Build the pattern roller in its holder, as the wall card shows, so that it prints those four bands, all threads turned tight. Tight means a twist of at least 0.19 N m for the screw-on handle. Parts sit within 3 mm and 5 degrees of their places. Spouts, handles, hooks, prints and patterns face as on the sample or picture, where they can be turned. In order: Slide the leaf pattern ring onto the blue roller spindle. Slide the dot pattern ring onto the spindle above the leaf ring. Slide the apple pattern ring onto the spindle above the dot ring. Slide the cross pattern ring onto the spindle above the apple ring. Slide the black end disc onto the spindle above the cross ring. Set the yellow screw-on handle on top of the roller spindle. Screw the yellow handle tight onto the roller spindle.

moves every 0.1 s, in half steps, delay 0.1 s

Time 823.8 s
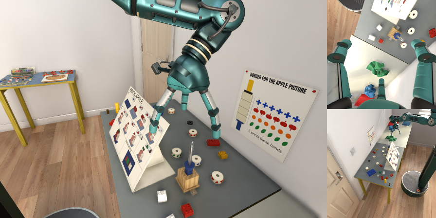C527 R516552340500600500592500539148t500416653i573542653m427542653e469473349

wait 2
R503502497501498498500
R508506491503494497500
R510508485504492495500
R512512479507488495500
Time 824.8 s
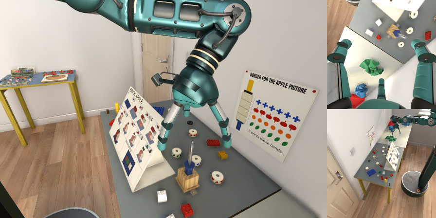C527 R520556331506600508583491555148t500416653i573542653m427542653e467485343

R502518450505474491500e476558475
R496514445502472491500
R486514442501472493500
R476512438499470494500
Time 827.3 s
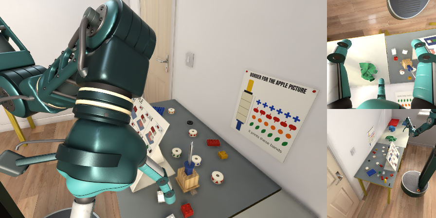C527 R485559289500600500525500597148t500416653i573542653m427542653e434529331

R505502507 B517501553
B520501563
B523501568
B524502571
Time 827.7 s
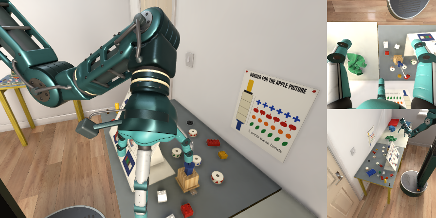C527 R500560316500600500507500600148t500416653i573542653m427542653e444529350

B524502573
B523502568
B521501561
B518501553
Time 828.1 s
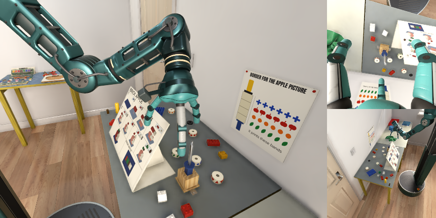C527 R512560351500600500485500599148t500416653i573542653m427542653e450529371

B514501543
B510501530
R498498496 B505500515
R498498493 B505500501
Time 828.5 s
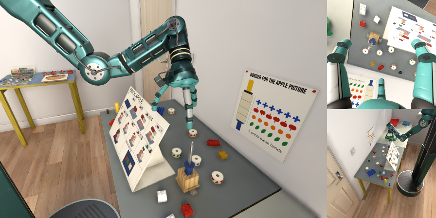C527 R516560370500600500474500597148t500416653i573542653m427542653e451529380

B513500491
B526500482
B539499474
B550499467
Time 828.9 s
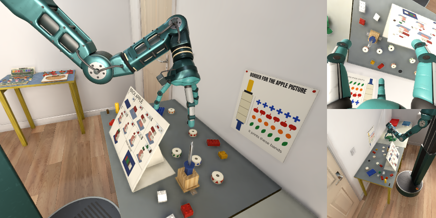C527 R520559370501600501477499597148t500416653i573542653m427542653e458529386

B557498464
R506502502499502502500 B561498461
R501500496 B561498461
B559498463
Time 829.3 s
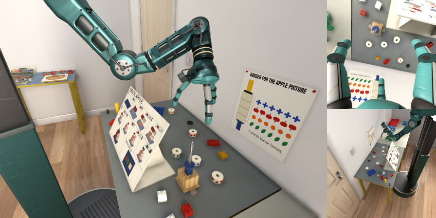C527 R538560376500600500489500599148t500416653i573542653m427542653e478529398

B553498466
B546499471
B536499478
B523499485
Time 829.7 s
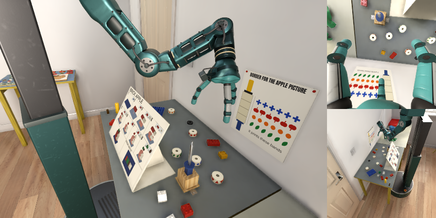C527 R553560378500600500499500600148t500416653i573542653m427542653e494529405

R494498498 B509500494
hold
hold
hold
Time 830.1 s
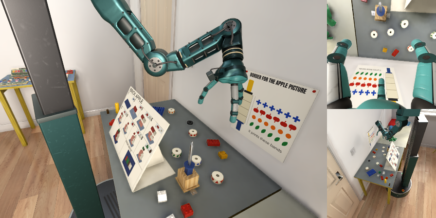C527 R555560378500600500501500600148t500416653i573542653m427542653e496529406

R503500503500498500500
hold
hold
R498500499
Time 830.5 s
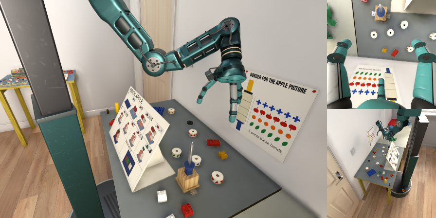C527 R555560378500600500500500600148t500416653i573542653m427542653e496529406

hold
hold
R495512506500504500500t500502500i498499500m502499500
R490528512500506500500t500508500i493496500m507496500
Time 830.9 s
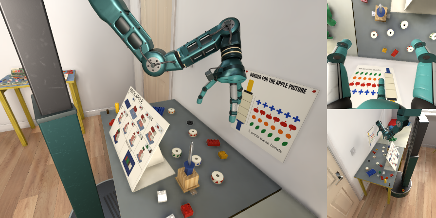C527 R555560378500600500500500600148t500416653i573542653m427542653e495529406

R480546518500510500500t500512500i490494500m510494500
R472556521500514500500t500511500i490494500m510494500
R467564525500516500500t500508500i491495500m509495500
R466566526500518500500t500505500i491495500m509495500
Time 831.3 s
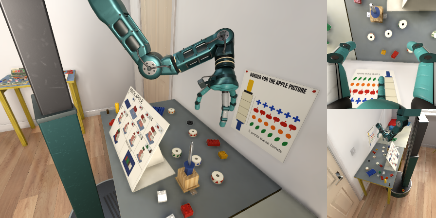C527 R550570382500600500509500600126t500429653i562536653m438536653e489534409

R466568529500518500500t500505500i491495500m509495500
R467568530500518500500t500506500i491495500m509495500
R466566529500520500500t500507500i491495500m509495500
R463566529500520500500t500508500i490494500m510494500
